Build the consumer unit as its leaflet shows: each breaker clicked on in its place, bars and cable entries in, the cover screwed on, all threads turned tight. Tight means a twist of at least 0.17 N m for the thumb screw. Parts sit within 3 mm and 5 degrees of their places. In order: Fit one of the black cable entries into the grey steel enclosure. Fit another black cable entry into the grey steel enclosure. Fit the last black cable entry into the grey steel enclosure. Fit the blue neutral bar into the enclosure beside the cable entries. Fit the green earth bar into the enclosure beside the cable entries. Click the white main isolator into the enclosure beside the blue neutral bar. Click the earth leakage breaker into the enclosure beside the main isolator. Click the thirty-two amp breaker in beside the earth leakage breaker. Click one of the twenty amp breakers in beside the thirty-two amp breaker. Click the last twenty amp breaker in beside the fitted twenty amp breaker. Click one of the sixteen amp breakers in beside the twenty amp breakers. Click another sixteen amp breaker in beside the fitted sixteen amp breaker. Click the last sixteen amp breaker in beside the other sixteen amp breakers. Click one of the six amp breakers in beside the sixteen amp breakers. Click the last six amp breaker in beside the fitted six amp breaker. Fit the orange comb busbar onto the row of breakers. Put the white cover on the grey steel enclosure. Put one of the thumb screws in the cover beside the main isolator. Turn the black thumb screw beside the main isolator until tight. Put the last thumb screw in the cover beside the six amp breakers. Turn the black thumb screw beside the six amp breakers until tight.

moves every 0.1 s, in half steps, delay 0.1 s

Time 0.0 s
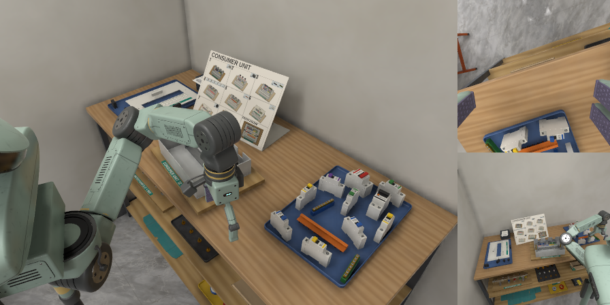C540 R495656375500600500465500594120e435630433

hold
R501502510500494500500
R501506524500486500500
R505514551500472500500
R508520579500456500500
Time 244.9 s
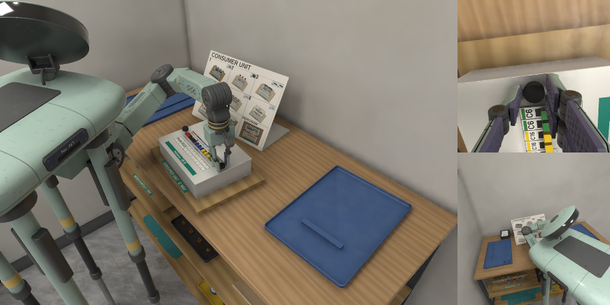C540 R491680455500600500412500452029e441641527

R500500500500388500500
R500500500500392500500e486474497
R500498500500390500500e500502502
R500500500498390500500e500504502
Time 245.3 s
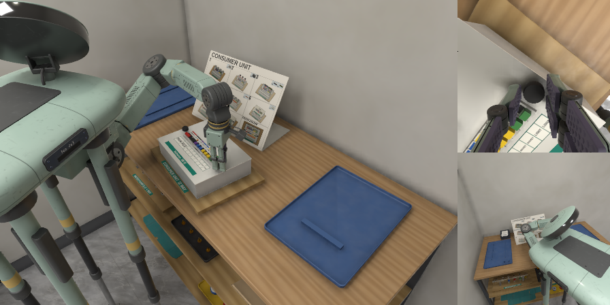C540 R491680455500600501474500403029e436632526

R500500500500402500488e504512504
R500500500500480500500e517534506
R500500500500566500500
R500500500500602500500
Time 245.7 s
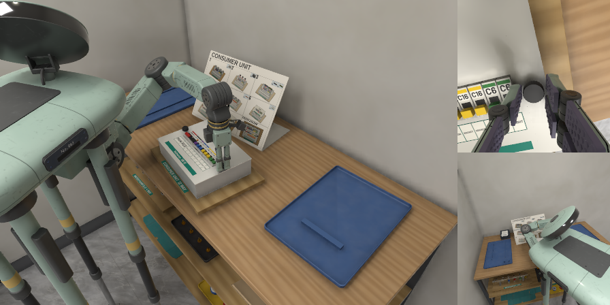C540 R491680455500600500527500404024e438636526

R500500500500612500500e510520501
R500500500500610500492e498496500
R500500500500612500500e500500500
R500500500500612500500e498496500
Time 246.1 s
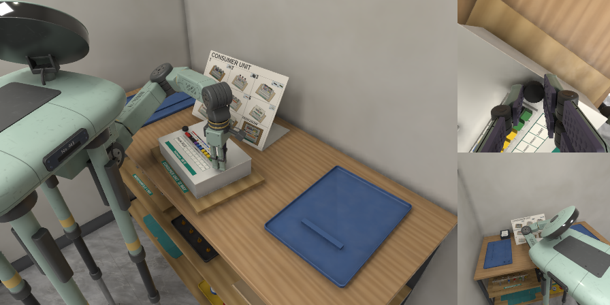C540 R491680455500600500451500413023e440640527

R500500500500594500510e500500500
R500500500500518500506
R500500500500436500500
R500500500500396500500
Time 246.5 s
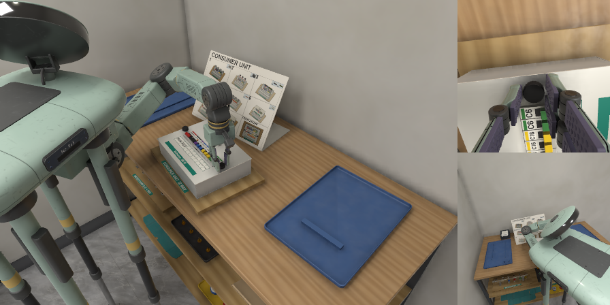C540 R491680455500600500413500452029e440640527

R500500500500390500500e477456494
R500500500500388500500e488482499
R500500500500390500500e502508502
R500500500500388500500e502506502
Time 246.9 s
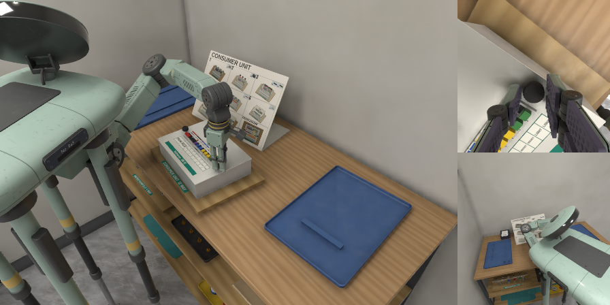C540 R491680455500600500473500404029e436632526

R500500500500406500488e504508502
R500500500500484500500
R500500500500566500500
R500500500500604500500e528552505
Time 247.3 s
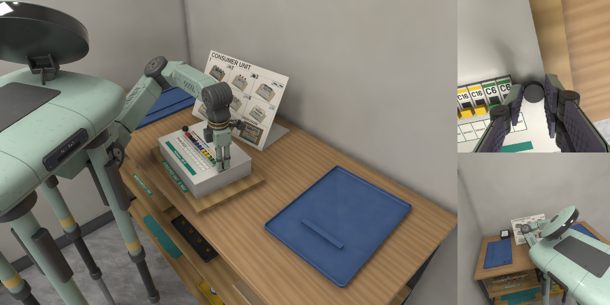C540 R490680455500600500528500404024e437635526

R500500500500612500500e514528503
R500500500498612500492e502508502
R500500500498612500500e498500502
R500500500500612500504e498496500
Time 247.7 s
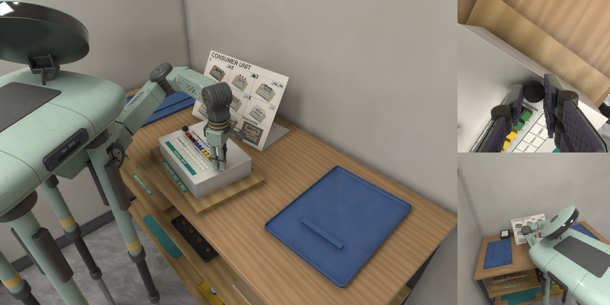C540 R491680455500600500450500413023e440641527

R500500500500594500510e498496500
R500500500500516500506
R500500500500436500500
R500500500500398500500
